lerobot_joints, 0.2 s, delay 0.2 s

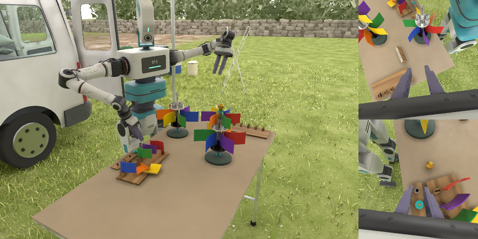R joints 90 86 -115 119 -80 54 -62, 333 -294 868, 3 42 -91, 100 -7 0, 31. L joints 115 74 -89 94 -57 104 -63, 399 340 1159, -3 -42 -91, -100 5 1, 38. Torso joints 403. Base. Camera 1439 -1085 1527, -65 66 -38, 71 70 -1
{"right_j1.pos": 89.9, "right_j2.pos": 85.9, "right_j3.pos": -115.3, "right_j4.pos": 119.4, "right_j5.pos": -79.5, "right_j6.pos": 53.9, "right_j7.pos": -61.9, "right_grip.pos": 24, "left_j1.pos": 114.5, "left_j2.pos": 74.1, "left_j3.pos": -89.4, "left_j4.pos": 94.4, "left_j5.pos": -56.7, "left_j6.pos": 103.7, "left_j7.pos": -62.6, "left_grip.pos": 29, "t1.pos": 403.3, "forward.pos": 0.0, "left.pos": 0.0, "turn_left.pos": 0.0}

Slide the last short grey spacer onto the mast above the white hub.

{"right_j1.pos": 88.8, "right_j2.pos": 85.1, "right_j3.pos": -115.8, "right_j4.pos": 118.8, "right_j5.pos": -79.8, "right_j6.pos": 52.7, "right_j7.pos": -62.9, "right_grip.pos": 24, "left_j1.pos": 114.5, "left_j2.pos": 74.1, "left_j3.pos": -89.4, "left_j4.pos": 94.4, "left_j5.pos": -56.7, "left_j6.pos": 103.7, "left_j7.pos": -62.6, "left_grip.pos": 29, "t1.pos": 403.3, "forward.pos": -0.2, "left.pos": 0.0, "turn_left.pos": 0.0}
